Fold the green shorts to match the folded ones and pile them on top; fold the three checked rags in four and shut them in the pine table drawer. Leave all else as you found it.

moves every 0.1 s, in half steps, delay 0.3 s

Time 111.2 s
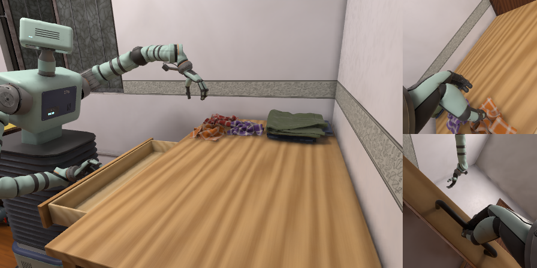C518 R397612482592534479533406493000t513535603i516542604m504540602e319594429 L492546515500600500414500551052t512493604i517428605m503429605e422503584

hold
Rt501501499i500503501m500503500
R492498503t501493499i500511501m500513501
R474494507t501485499i500519501m500520501
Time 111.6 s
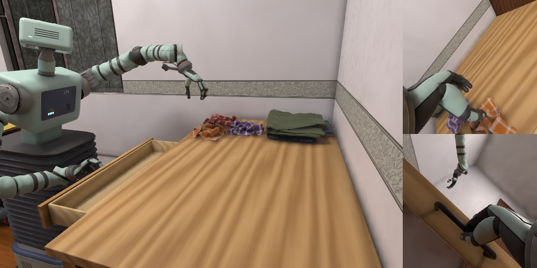C518 R397611482592534480533406493000t513530604i516544604m504542602e319593429 L492546516500600500414500551052t512493604i517428605m503429605e422503583

R459486511t500482500i501516501m500519502
R467474508501498503500t499489501
R485462504t499496501m499504501
R499438502500500504500t500501501e513482482
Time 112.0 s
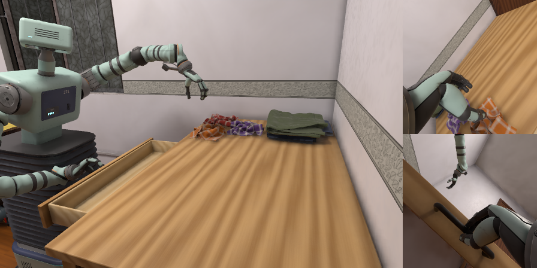C518 R395611483592535480534406493016t514524604i517553605m504552603e317593429 L492546516500600500414500551052t512493604i517428605m503429605e422503583

R511418501501500507500t500502500e524478479
R518416500501500512500e528478480
R521424502502498514500t500501500e530480486
R522446505503496513500e530484490
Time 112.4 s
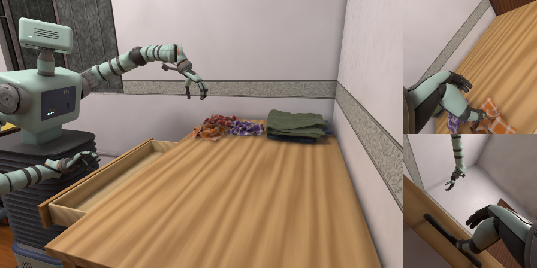C518 R391602484591537481536407492037t513514604i517563605m503564605e316591426 L492546516500600500414500551052t512493604i517428605m503429605e422503583

R524466505503496513500
R526476506503496513500e520498501
R527478513503494513500e491526522
R527478518504494513500e418590587
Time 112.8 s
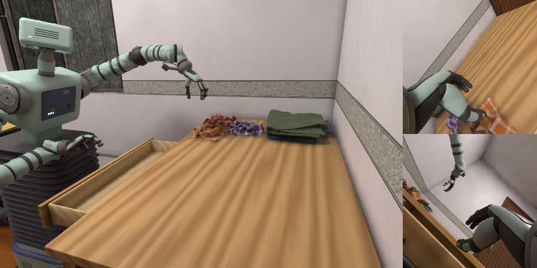C518 R395587484587547483546412491035t513515604i517563605m503563605e322587423 L492546516500600500414500551052t512493604i517428605m503429605e422503583

R545468509503496517500e414614640
R569454506502496523500t500501500i500499500e520568615
R577450521503492529500m500499500
R573452532503490533500
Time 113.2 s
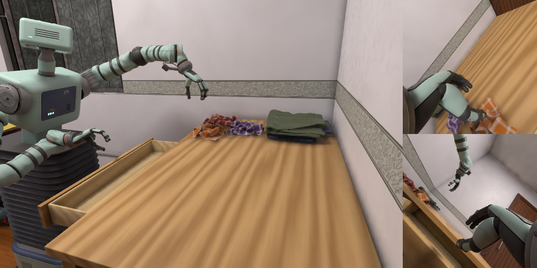C518 R402583487581557488556418491035t513515605i517563605m503563605e317596432 L492546515500600500414500551052t512493604i517428605m503429605e422503583

R557452538503490535500
R544450542501488534500e619476575
R536450545499488533500e616456558
R536452545499490533500e610444549
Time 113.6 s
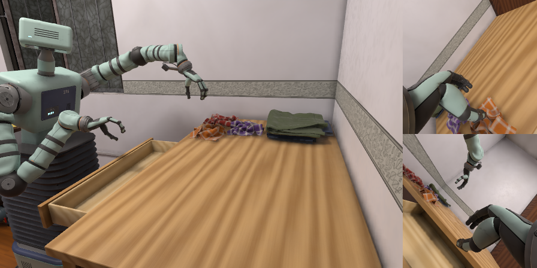C518 R417574491568573493573432493034t513516605i517562605m503563605e332605452 L492546516500600500414500551052t512493604i517428605m503429605e422503583

R536454545499490533500e599436548
R533456546499488533500t500501500e588430549
R531456549499488533500e576428545
R528458550499490533500e567422540
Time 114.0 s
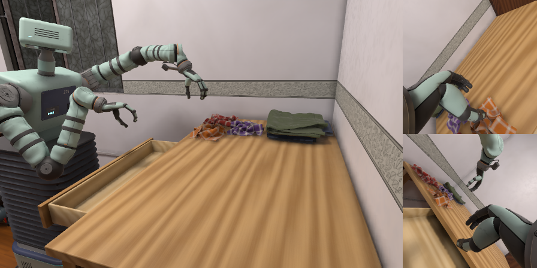C518 R426565501547588498588453500033t513516605i517562605m503562605e357596467 L492546516500600500414500551052t512493604i517428605m503429605e422503583

R526462547499490529500e555426532
R520466541499490524500e545434522
R514474534499494520500e532444512
R508480524499496515500e522458505
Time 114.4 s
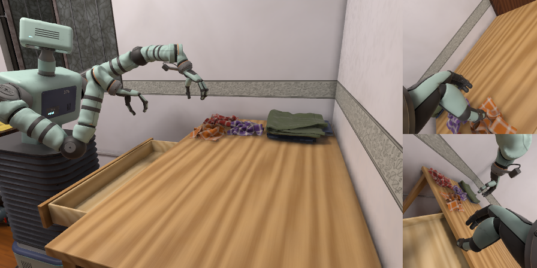C518 R433556512522598501597478508033t513517605i517562605m503562605e375580479 L492546516500600500414500551052t512493604i517428605m503429605e422503583

R500486513501496507500e513476497
hold
R494494499500500500500
hold
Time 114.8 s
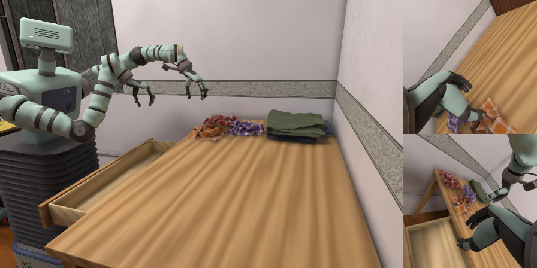C518 R437551519506600500599494513033t513517605i517562605m503562605e382567484 L492546516500600500414500551052t512493604i517428605m503429605e422503583

hold
R496496498
hold
B501499500
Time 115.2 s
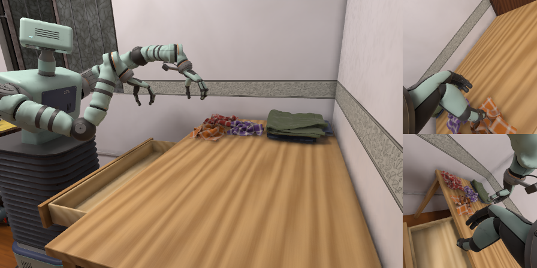C518 R437551520505600501599495514033t513517605i517562605m503562605e383566484 L492546516500600500414500551052t512493604i517428605m503429605e422503583

B508495503
B520489507
B532483511
B541478514
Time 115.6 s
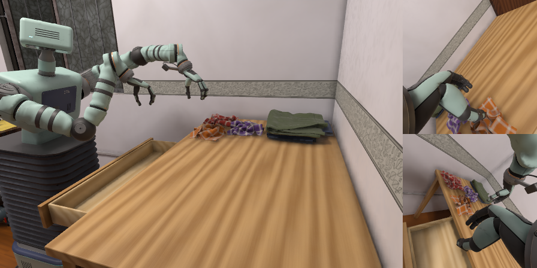C518 R437551520505600500599495514033t513517605i517562605m503562605e383566483 L492546516500600500414500551052t512493604i517428605m503429605e422503583

B547474516
B550473517
B551473518
B548474517
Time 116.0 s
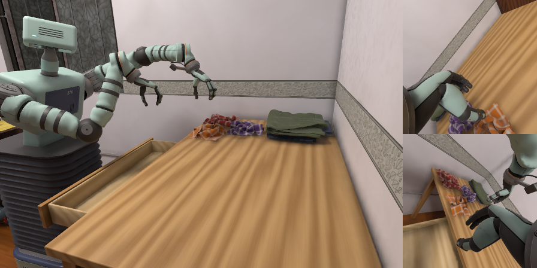C518 R448551513505600501598495517033t513517605i517562605m503562605e395566475 L503546511500600500413500548052t512493604i517428605m503429605e431504575

B542477514
B533482511
B522488508
B510495504
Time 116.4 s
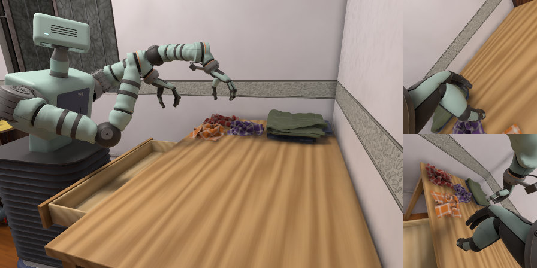C518 R467551503505600501597495522033t513517605i517562605m503562605e416566462 L522546503500600500410500544052t512493604i517428605m503429605e446503565

hold
hold
hold
hold
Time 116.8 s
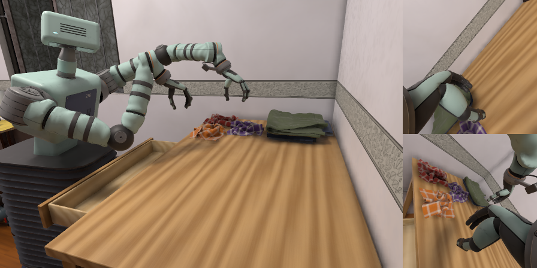C518 R477551498504600501597495525033t513517605i517562605m503562605e426566457 L531546500500600500409500541052t512493604i517428605m503429605e453502561

hold
hold
hold
R494496504 L489496517500504500500i500501500
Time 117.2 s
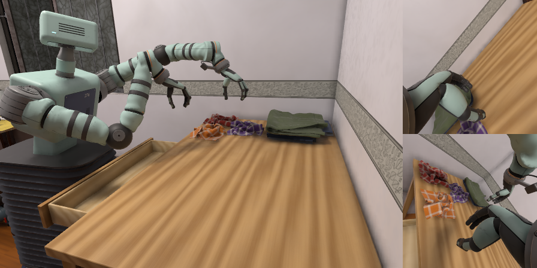C518 R476550499505600501597495525033t513517605i517562605m503562605e426566457 L530546501500600500409500541052t512493604i517428605m503429605e454503560

R496500504e505494485 L485498535500506500500t500498500i500503500m500502500
R497504510499500502500e507492481 L480500553500510500500t501493500i500504500
R500506513499498502500e506492487 L477500564500514500500t500497500
R501508516501498503500e504492491 L474502570500514500500t500494500i500504500m500502500
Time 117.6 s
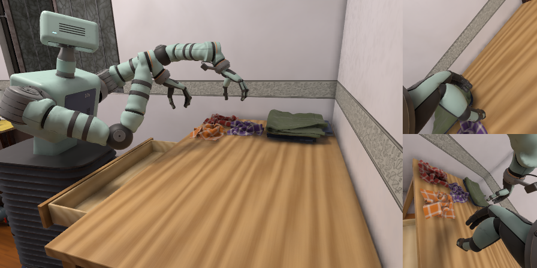C518 R476551499505600501597495525033t513517605i517562605m503562605e426566457 L530546502500600500410500543052t512493604i517428605m503429605e453503562

R501510516e504492491 L470504568500514500500t501487498i500510499m500505499
R501510516499498502500e504492491 L468506564502516501500t500498500i500502500m500504500
R501512516499498502500e505492494 L468508560502516501500t500493499i500505500m500503500
R502512519501500503500e507488490 L468508555500514500500t499504501i500498501m500502501
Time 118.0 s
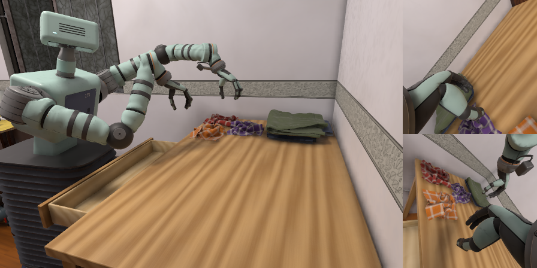C518 R477553502503600501597497526033t513517605i517562605m503562605e427565454 L526547516500600500414501551045t513489604i517432605m503430605e450502578

R504512520501498503500e509482487 L466508554500514500500t500502501i500500501
R505514521e509482487 L463510551501514503500t500500501i500501500
R504514522500498500500e508482488 L461512546501514503500t500501500i500501500m500502500
R504516522e507482490 L461520543500514500500
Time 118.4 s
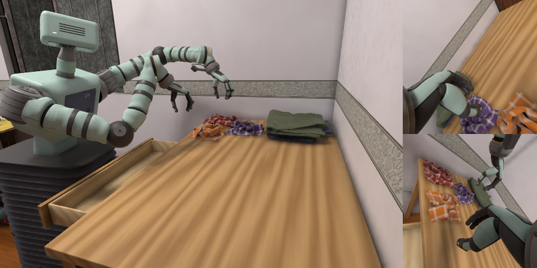C518 R478556507501600500596499526033t513517605i517562605m503562605e428562453 L519549529501600500420501560033t513482604i517438605m503435605e445504593

R506518523e508482493 L461524543500514500500t500501500m500502500
R507520526502498501500e507482495 L459532542502514501500
R509522527e506482501 L457536541501514503500t500499500i500501500
R508522529500498500500e504480504 L456538538499514502500
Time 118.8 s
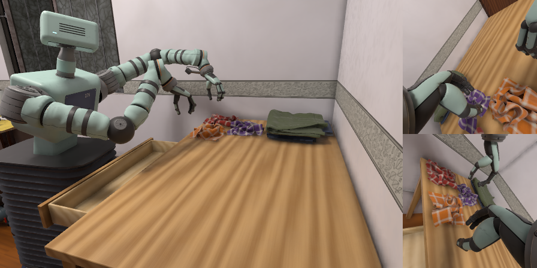C518 R480561512501600499596500528033t513517605i517562605m503562605e430558450 L511553540501600500427501569034t513484604i517438605m503436605e438507604

R508524529e504482506 L455544536500514500500
R509522527501498498500e500492513 L458542530500514500500m500501500
R508518524503498499500e497500519 L463536524502512501500
R504514520502498501500 L472528515502508501500
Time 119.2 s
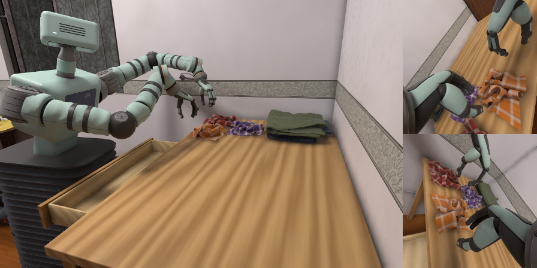C518 R482566518500600499596500529033t513517605i517562605m503562605e432554450 L502562550500600500435500576033t513484605i517438605m503438605e430510613

R501510512 L479518510499506502500
R500504504 L489506504
L496500500
R496496498
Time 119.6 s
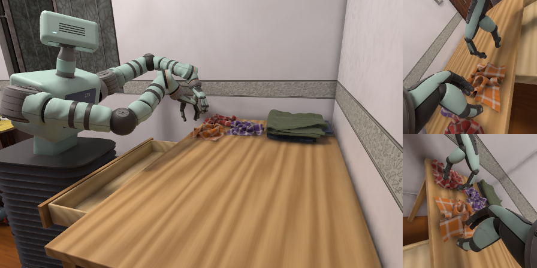C518 R484571524500600500595500530033t513517605i517562605m503562605e432552454 L495571556501600500442500582032t513483604i517438605m503439605e425512618

hold
hold
hold
L499496497
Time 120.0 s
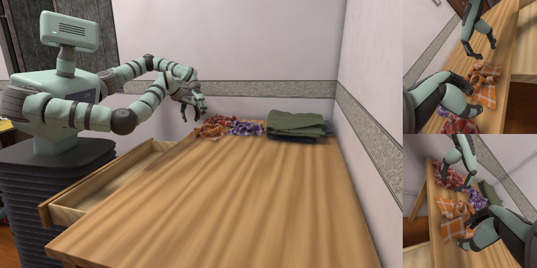C518 R485572525500600500595500530033t513517605i517562605m503562605e431553454 L494572556500600499443500582032t513483604i517438605m503439605e424513619

R496496496
hold
L498496499
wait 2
R500508500500498500500t500502500i500499500 L497508496501502498500t500499500
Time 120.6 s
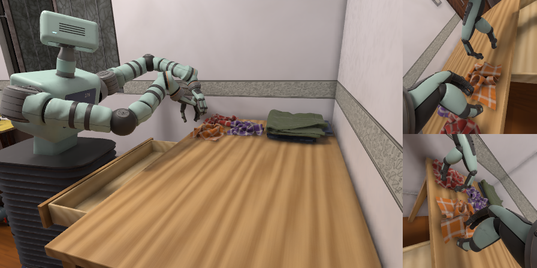C518 R484572525500600500595500530033t513517605i517562605m503562605e431553454 L494572556500600499443500582032t513483604i517438605m503439605e424513619

R504522502500494500500t500507499i500496499m500499500 L499522493501504498500
R507534504501492498500t500502500i500498500m500500501 L500534491500504500500t500495499i500503499m500502499
R511542505501492498500t500509498i500494499m500497500 L501540489502506501500t500498500i500502500m500501500
R509540504500490500500t500498500i500500501m500499500 L501538489501508498500t500495499i500504499m500502499
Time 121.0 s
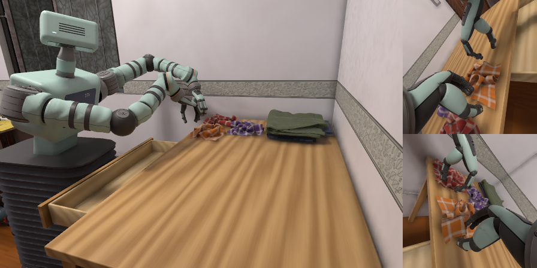C518 R485574525500600500595500531032t513518605i517562605m503562605e431553454 L494574556500600500444500583032t513483604i517438605m503439605e425513619

R505534503500490500500t500502500i500499500 L501534494501508498500t500501500i500500501m500501500
R499530502501494498500t500496501i500501500m500498500 L499528497500506500500t500497500i500502500
R497524501501496498500 L497524496t500502501i500499501
R498518499i500501500 L497520496
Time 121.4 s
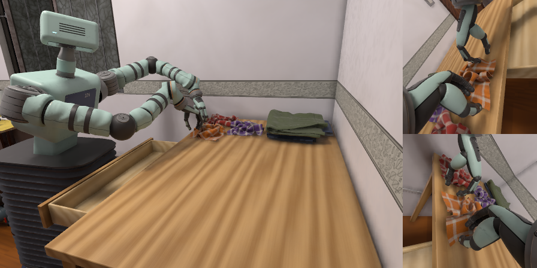C518 R487583526500600500593500538024t513523604i517558605m503560605e430557454 L495583554500600500449500586026t513480604i517441605m503440605e428516617

R497518496 L498516499
R496514498 L498512499t500501500
R498508499 L496508498
R498504499 L496504498
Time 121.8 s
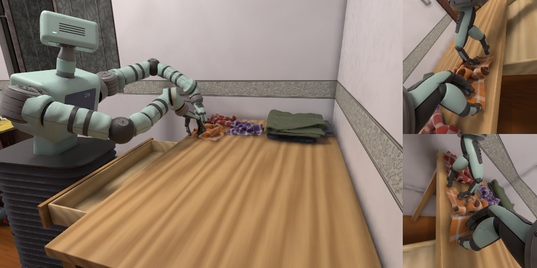C518 R488589527501600500592499540026t513520604i517558605m503559605e429560454 L495589554500600500450500587027t513480605i517441606m504441605e430519616

hold
Rm501501501 L498500499
Rt499500500
Li501500499
